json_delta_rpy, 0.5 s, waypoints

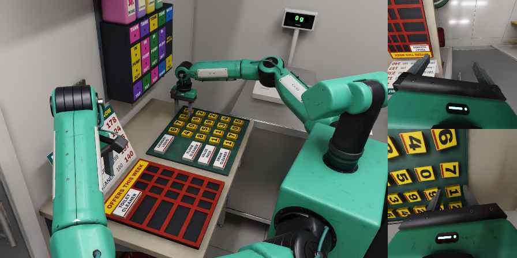R 755 -400 952, 1 1 -100, 97 24 1, 53. L 520 359 1211, 0 0 -100, 0 100 0, 110. Camera 65 701 1730, 41 -72 -56, -85 -52 5

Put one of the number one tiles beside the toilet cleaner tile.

{"right": {"position": {"x": 4.3, "y": -17.1, "z": -2.6}, "rotation": {"roll": -0.4, "pitch": 0.1, "yaw": 0.0}}, "left": {"position": {"x": 0.1, "y": 0.2, "z": -0.2}, "rotation": {"roll": -0.1, "pitch": 0.0, "yaw": 0.0}}}
